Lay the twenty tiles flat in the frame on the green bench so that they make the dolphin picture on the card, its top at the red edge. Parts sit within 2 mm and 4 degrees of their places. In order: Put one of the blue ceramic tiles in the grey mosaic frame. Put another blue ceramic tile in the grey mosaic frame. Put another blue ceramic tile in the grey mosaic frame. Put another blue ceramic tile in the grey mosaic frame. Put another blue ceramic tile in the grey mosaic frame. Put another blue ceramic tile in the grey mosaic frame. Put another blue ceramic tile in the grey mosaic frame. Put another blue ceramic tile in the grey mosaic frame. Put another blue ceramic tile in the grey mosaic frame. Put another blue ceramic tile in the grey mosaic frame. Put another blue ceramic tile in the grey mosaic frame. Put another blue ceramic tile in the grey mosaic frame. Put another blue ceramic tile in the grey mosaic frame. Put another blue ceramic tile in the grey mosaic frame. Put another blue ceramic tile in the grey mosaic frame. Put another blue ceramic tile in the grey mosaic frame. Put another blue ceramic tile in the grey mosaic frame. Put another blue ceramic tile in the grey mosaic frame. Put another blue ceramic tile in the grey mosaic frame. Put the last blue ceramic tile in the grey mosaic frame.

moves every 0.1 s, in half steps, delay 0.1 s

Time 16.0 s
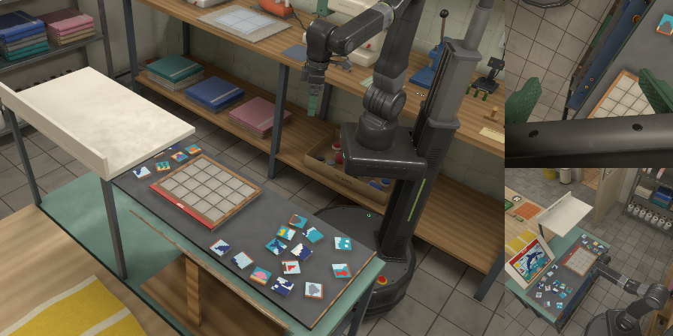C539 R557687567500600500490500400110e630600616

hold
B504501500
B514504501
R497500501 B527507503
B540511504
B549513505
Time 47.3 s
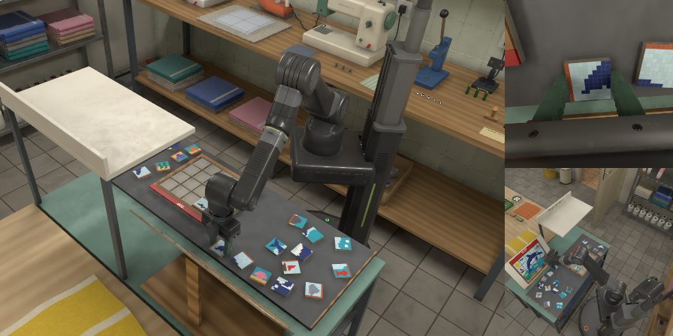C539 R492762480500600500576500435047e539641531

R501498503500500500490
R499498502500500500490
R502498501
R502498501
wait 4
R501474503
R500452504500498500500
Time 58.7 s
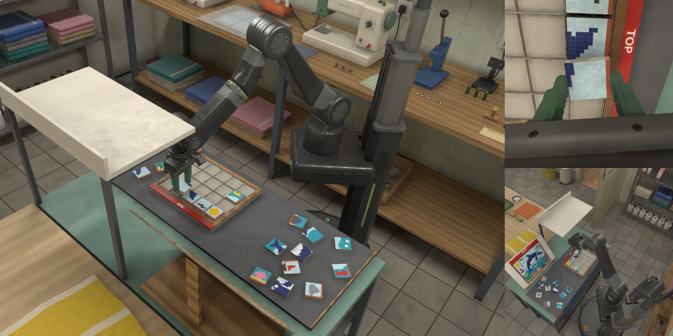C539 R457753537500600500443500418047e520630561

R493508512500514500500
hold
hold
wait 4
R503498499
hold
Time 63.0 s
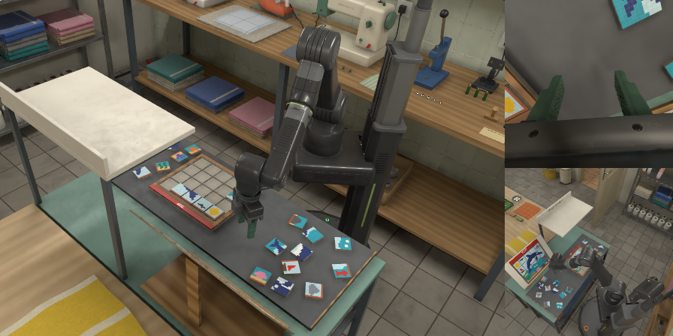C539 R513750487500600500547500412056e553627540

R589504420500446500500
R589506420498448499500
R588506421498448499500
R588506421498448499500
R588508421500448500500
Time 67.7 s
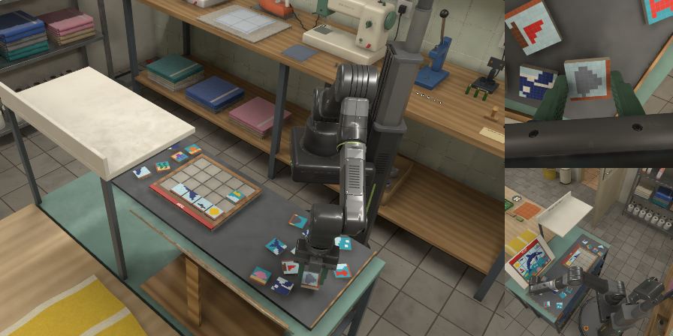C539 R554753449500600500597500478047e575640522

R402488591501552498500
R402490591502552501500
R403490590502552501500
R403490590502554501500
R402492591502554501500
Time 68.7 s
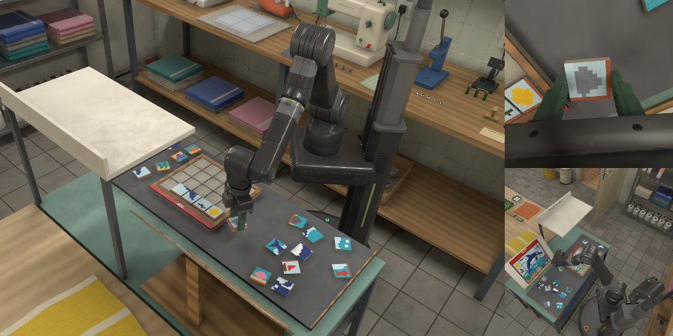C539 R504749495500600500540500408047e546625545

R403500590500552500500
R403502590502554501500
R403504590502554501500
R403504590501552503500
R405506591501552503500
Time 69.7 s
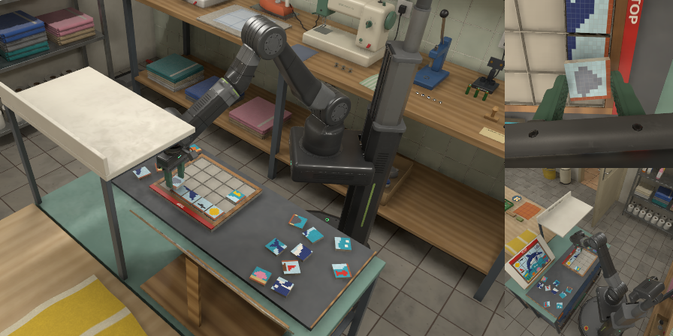C539 R449752543501600500443501418047e515632565

R486506517500510500500
hold
hold
hold
hold
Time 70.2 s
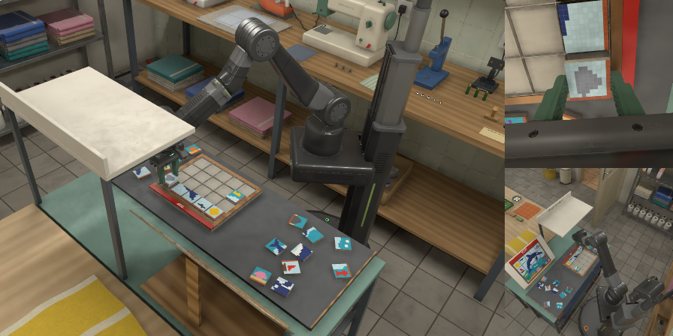C539 R445754547501600500436501423047e512634566

hold
hold
R504498500
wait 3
R502506501
R500514500
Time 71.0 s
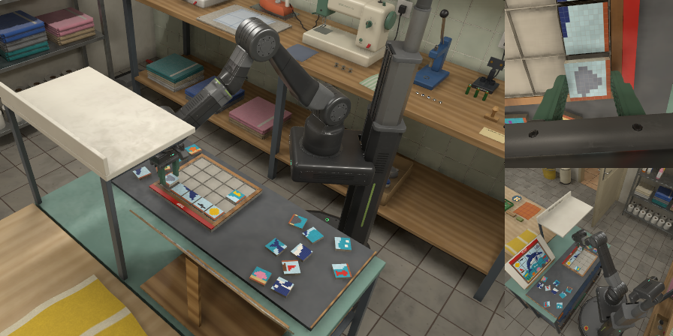C539 R445754547501600500436501423047e512634566

R502518501
R501514503
R501508503499500502500
R502504501499500502510
R503500502500500500509
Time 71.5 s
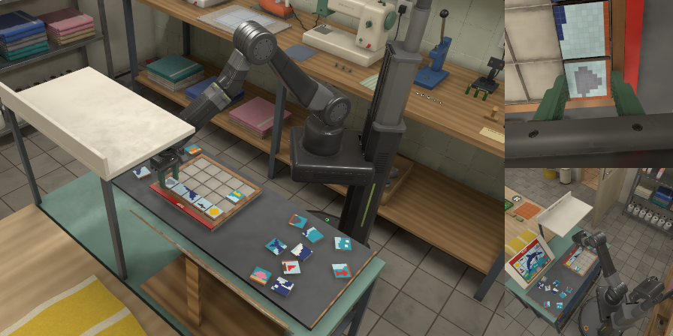C539 R445759547500600500436500423047e510636565

hold
hold
hold
hold
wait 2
R502482501
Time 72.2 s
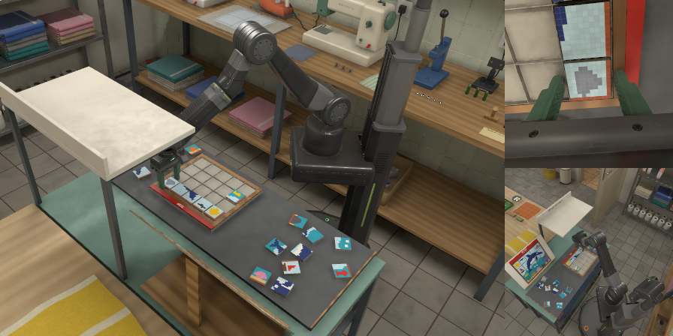C539 R445759547500600500436500423056e510636565

R505466499500498500500
R525466484499488502500
R548476468500476500500
R576482447500464500500
R597484431500452500500
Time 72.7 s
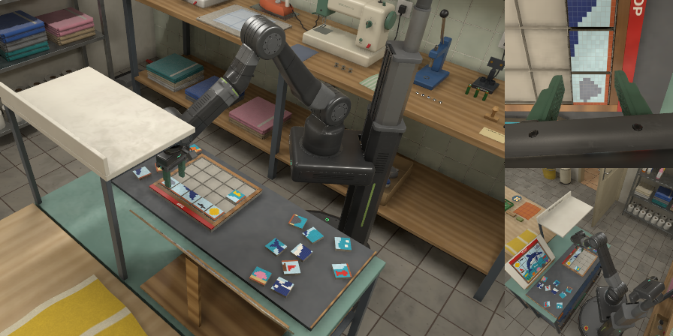C539 R452752542500600500446500416056e516632565

R608486423500448500500
R610490424500448500500
R610492424500446500500
R608494423498446499500
R607496425499448497500
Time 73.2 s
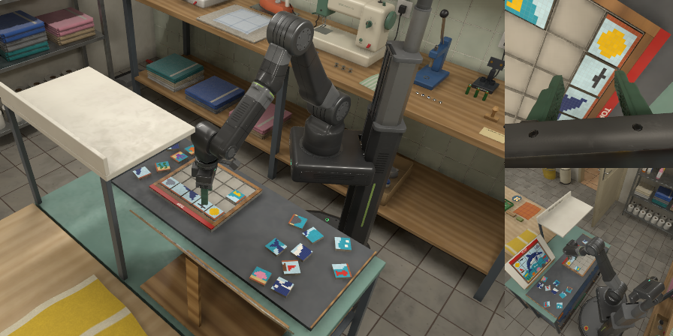C539 R482750521499600500493500400056e533624556

R609498426501448498500
R608502423500448500500
R608506423498448499500
R608508423498448499500
R606508427498448499500
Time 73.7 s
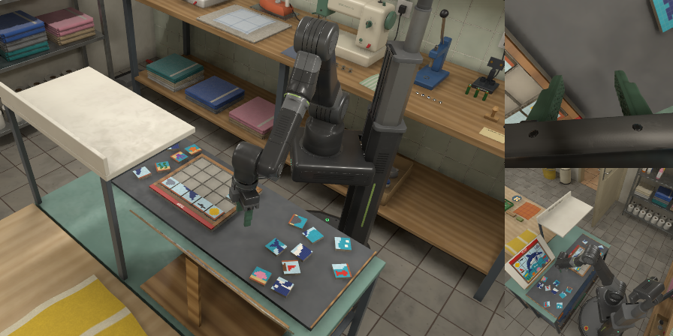C539 R511751500499600500541501409056e550622547

R595510434498454499500
R577514445499462497500
R557518461501472498500
R538520473500482500500
R519512488498490499500
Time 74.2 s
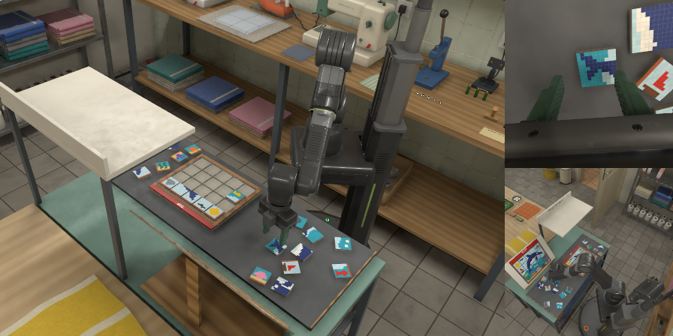C539 R532755485500600501571501430056e562626538

hold
R499498502
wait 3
R499500502
R497500501
hold
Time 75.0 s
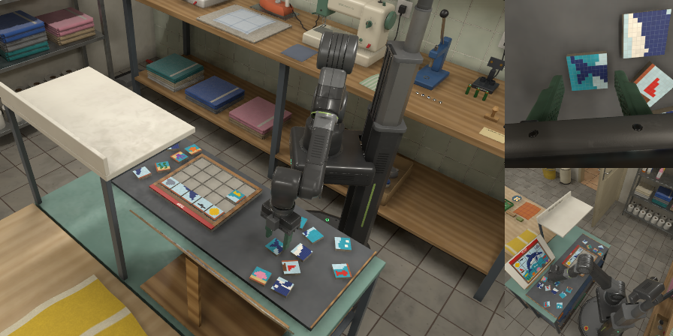C539 R534756483500600500573500432056e563627536

hold
hold
R501514503
R501526503
R501526503
R501518503
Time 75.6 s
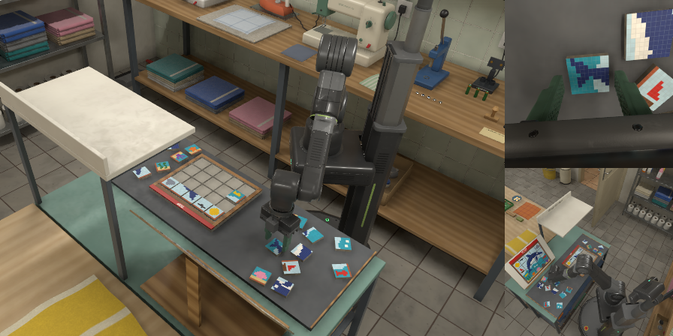C539 R534758483500600500573500431056e563628534

R499510502
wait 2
R501498503500500500460
R501498503500500500460
R502500501500500500460
hold
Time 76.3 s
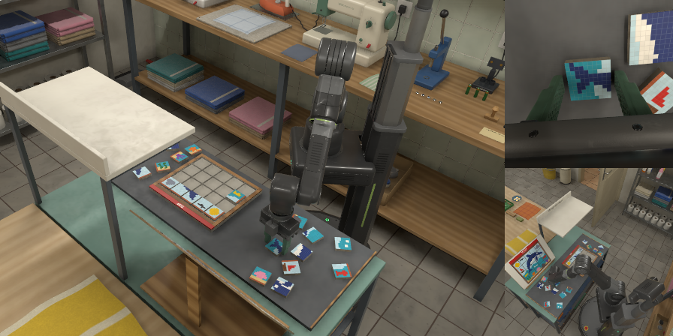C539 R533761484500600500573500431056e562630533

hold
R499498502
hold
R499498502500500500490
R501498503500500500490
R501498503500500500490
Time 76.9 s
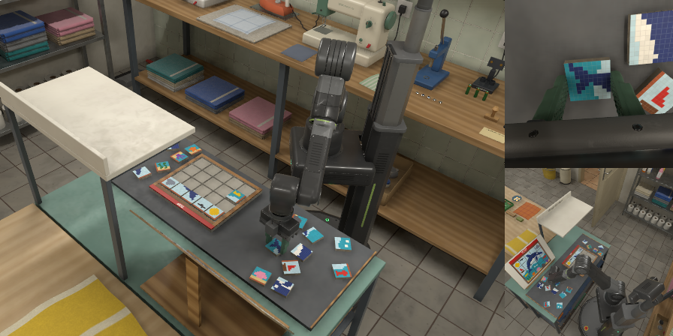C539 R533762484500600500573500431047e562630533

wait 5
R500476500
R497454505500504500500
R485450522499516502500
R470460545500532500500
R451472571500550500500
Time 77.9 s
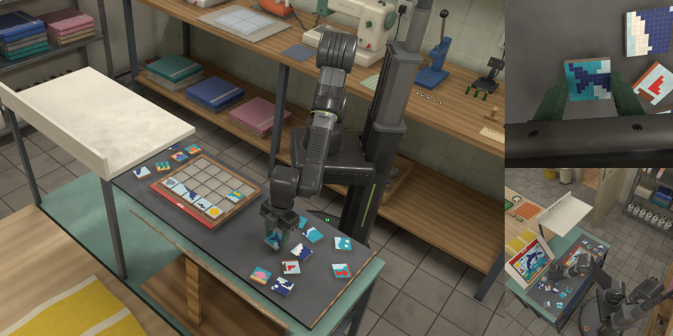C539 R532754485500600500569500428047e563625538

R437480591500564500500
R433486598500570500500
R432490599500572500500
R430494598502572501500
R430498598502572501500
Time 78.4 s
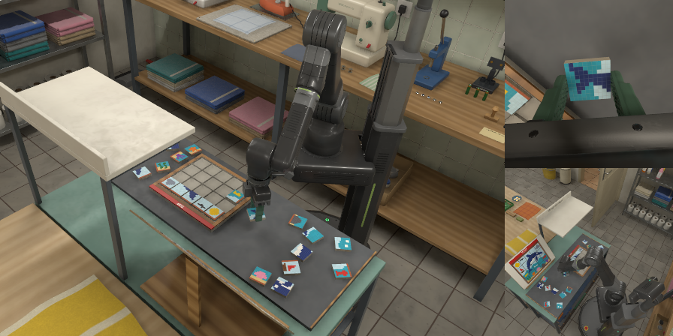C539 R516749508500600500518500402047e554618551

R433502598500572500500
R434506596500570500500
R441510588502562501500
R451514574502552501500
R465520554502538501500
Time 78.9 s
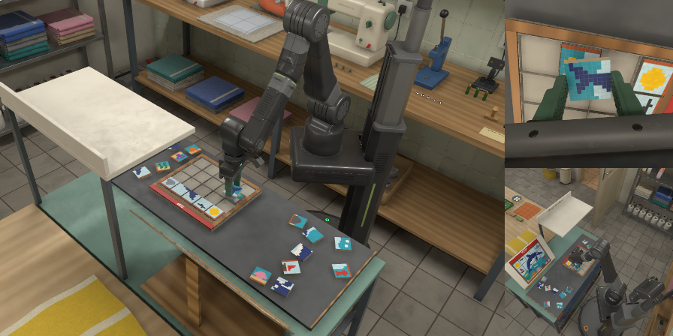C539 R498750534501600500454500411047e543616562

R476522535502524501500
R487512518501512503500
R498502508499504502500
hold
hold
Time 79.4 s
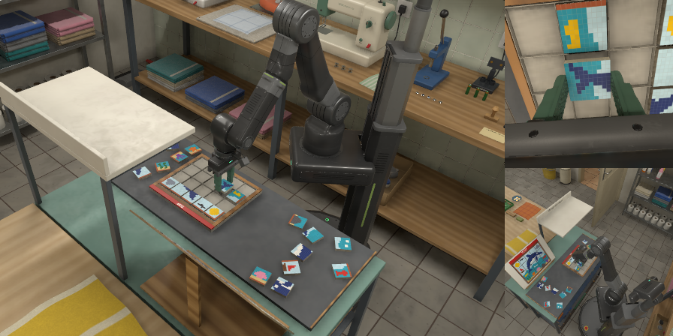C539 R491755542500600500436500423047e537618564

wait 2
R502508501
R502516501
R500518500
R499514502
R501508503
